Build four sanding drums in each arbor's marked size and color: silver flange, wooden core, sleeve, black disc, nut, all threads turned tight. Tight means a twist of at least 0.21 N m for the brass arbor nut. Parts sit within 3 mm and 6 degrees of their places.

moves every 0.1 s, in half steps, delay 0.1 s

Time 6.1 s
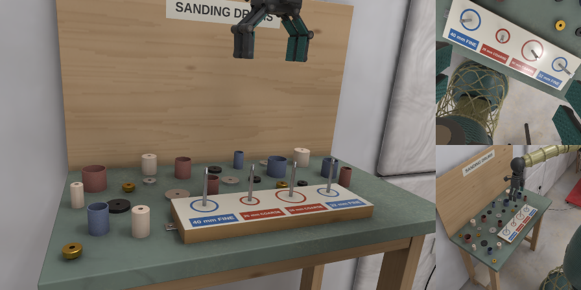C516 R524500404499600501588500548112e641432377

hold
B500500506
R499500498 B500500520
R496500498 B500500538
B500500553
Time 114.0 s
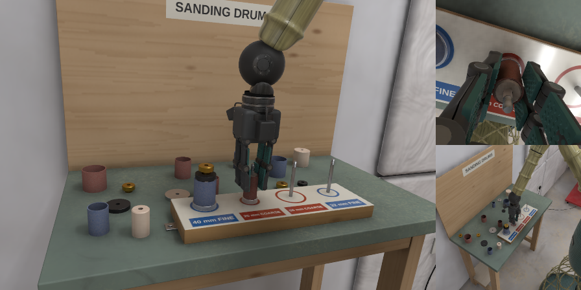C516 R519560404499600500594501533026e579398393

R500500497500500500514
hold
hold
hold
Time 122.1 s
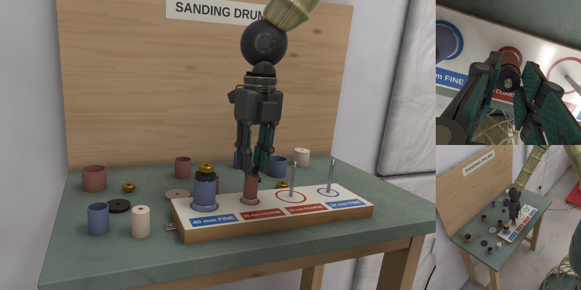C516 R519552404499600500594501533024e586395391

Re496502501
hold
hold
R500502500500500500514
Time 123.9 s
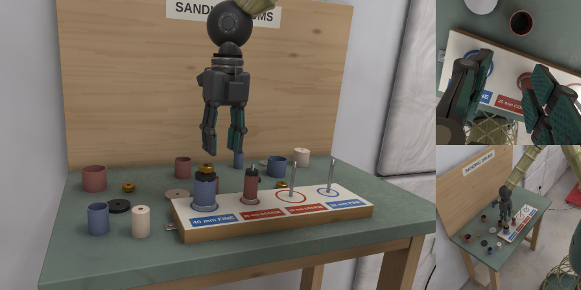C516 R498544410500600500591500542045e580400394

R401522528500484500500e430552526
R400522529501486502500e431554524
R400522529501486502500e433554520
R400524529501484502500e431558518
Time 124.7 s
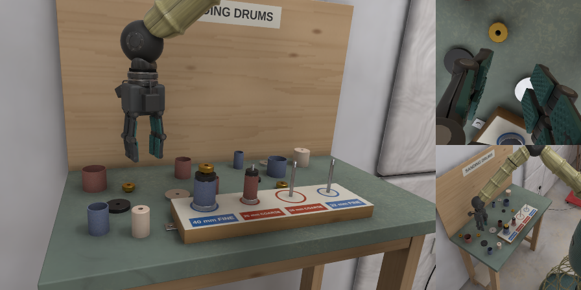C516 R456554422500600500580500560045e550425402

R459526512
R482522506501496502500
R496514501
hold
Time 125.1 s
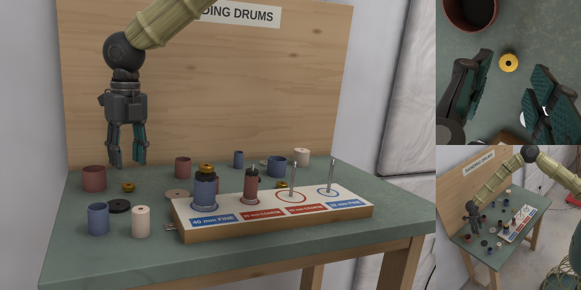C516 R450558424500600500577500563045e545431403

hold
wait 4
R501498502
hold
hold
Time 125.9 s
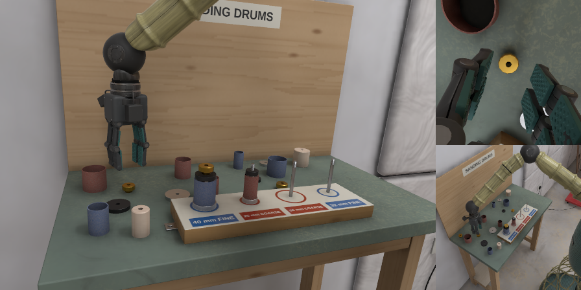C516 R450558424500600500577500563045e545431403

hold
R500518497
R500538497
R500558497
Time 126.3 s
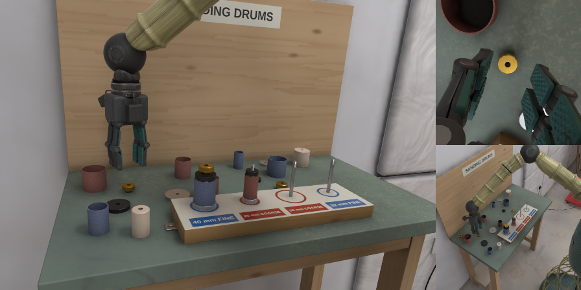C516 R450561424500600500577500563045e544433403

R500564500
R500550500e487530509
R500532497
R500514497
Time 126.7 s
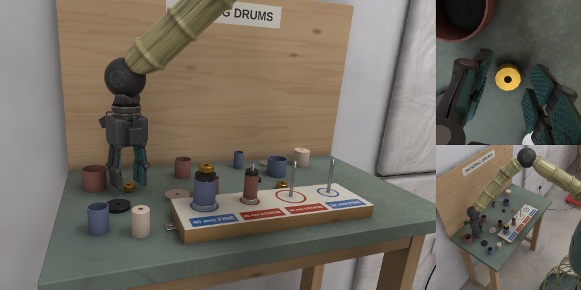C516 R450572424500600500577500563045e541439405

hold
hold
hold
R500500500500500500472
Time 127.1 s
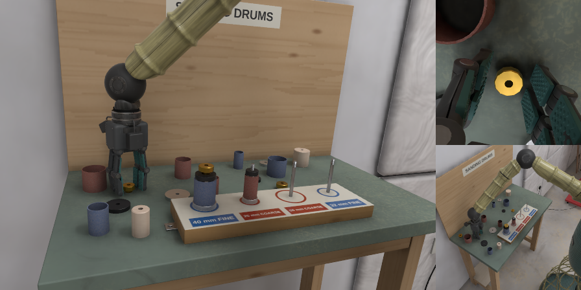C516 R450574424500600500577500563045e540439405

hold
hold
hold
R500496500
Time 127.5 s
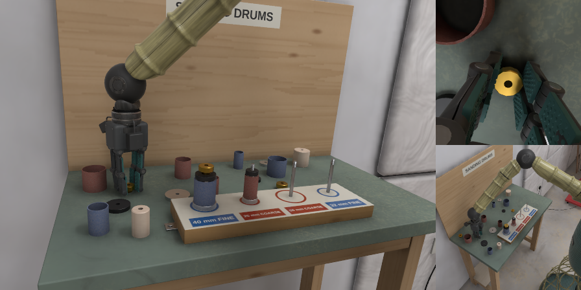C516 R450574424500600500577500563025e540439405

R502482499
R503466498
R517444493501498502500
R535430490500494500500e550446498
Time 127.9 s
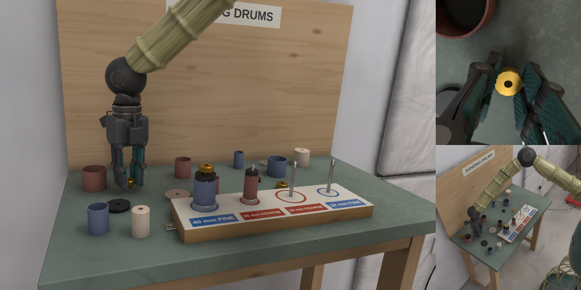C516 R452567423499600501577500564025e543434404

R554432483500482500500e566446506
R568450478499470498500
R577464476499466498500
R578472475499466498500
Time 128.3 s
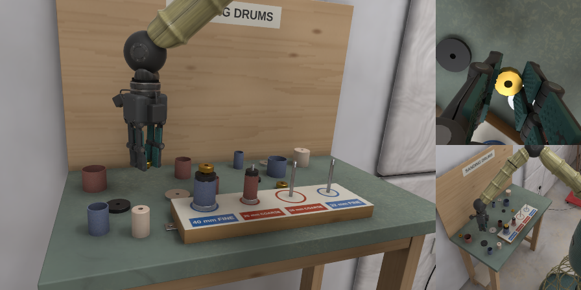C516 R465556419499600501564500577025e558423405

R580472474499464498500e580470511
R580472474499464498500e583474511
R583474474499464498500e583474509
R581474475499464498500e582474507
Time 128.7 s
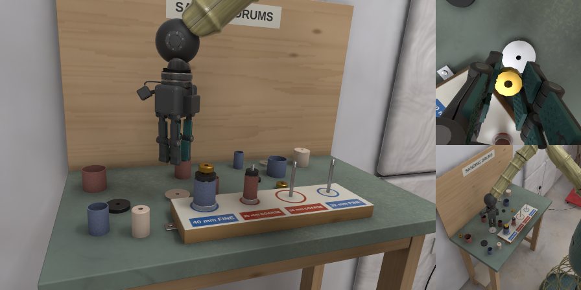C516 R483550413499600501541500591025e576416407

R580472474499464498500e585478505
R578472475500466500500e586482502
R580474474500466500500e587486501
R580474474499466498500e587488501
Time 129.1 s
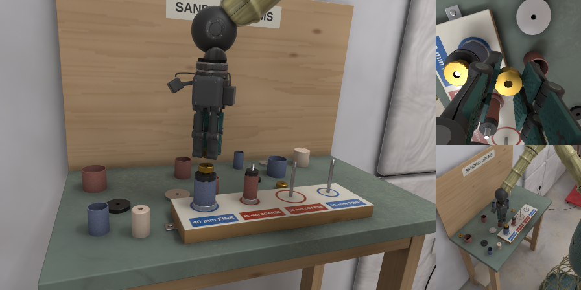C516 R500544408498600501516499599025e595411407

R574478476499468498500e582494500
R563484478500472497500e570498501
R544498485500480497500e544502503
R522508493499490498500e517504503
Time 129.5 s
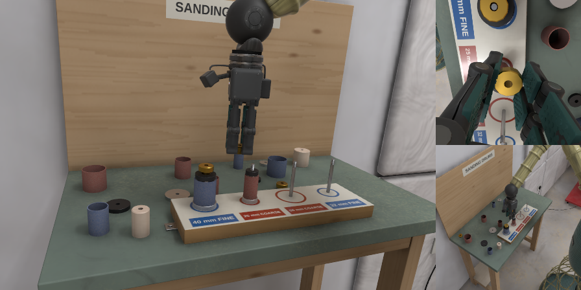C516 R513541404499600501497499600025e608411407

R508510497499496498500e504504502
hold
hold
hold
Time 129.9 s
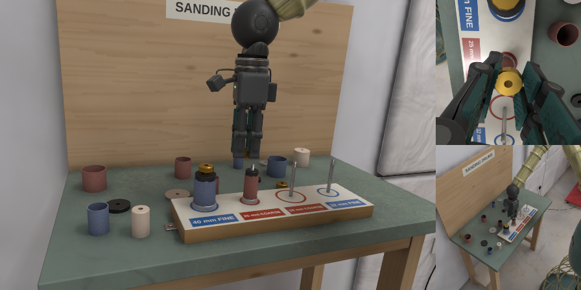C516 R515542403500600500494500600025e610411408

R513504501
R524510502
R523514501
R514516499
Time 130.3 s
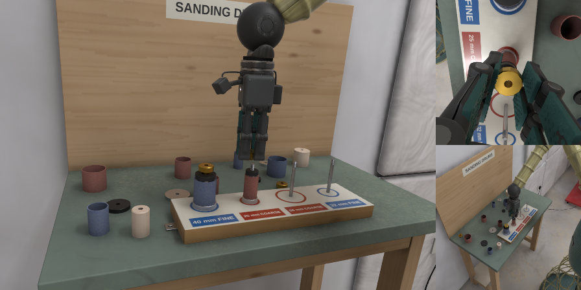C516 R519544403499600500494500600025e612412408

R504516499
R500514500
R500512500
R500510500
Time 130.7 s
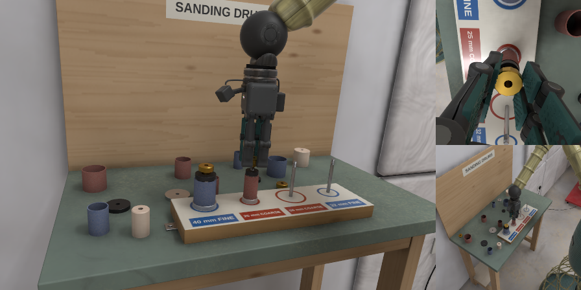C516 R520548403500600500494500600025e611413409

hold
hold
R500502500500542500500e487486489
R500502500500584500500
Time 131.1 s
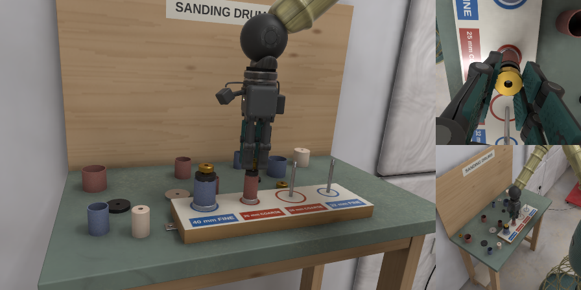C516 R520548403499600500505500600025e610412408

R500502500500602500500e458456466
R500502500502604499500e453456463
R500502500500602500500
R500502500500602500500
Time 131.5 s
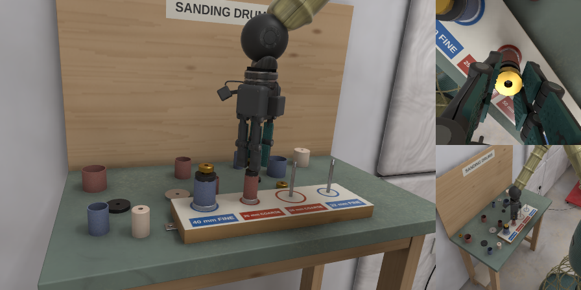C516 R520548403499600500573501568025e601402400

R500502500500602497500e438456449
R500500500500604497500
R500500500499602498500
R500500500500602497500e431464446
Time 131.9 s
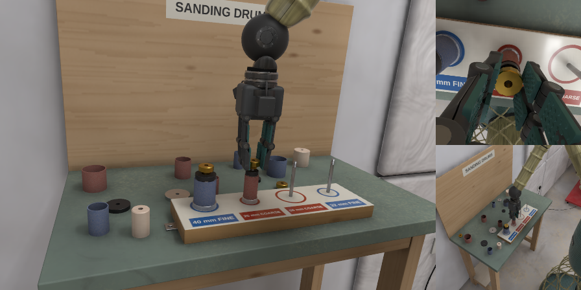C516 R519548403499600500600501498025e588393388

R500500500500602497500
R500500500500602497500
R500500500500602497500e434480444
R500500500500600497500
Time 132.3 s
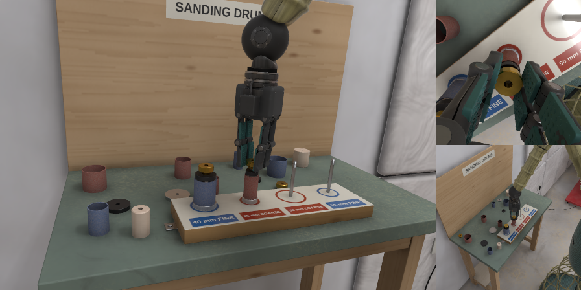C516 R519548403499600500577501436025e577388380

R500500500500600497500
R500500500500602497500e441490454
R500500500500602497500
R500500500499600498500
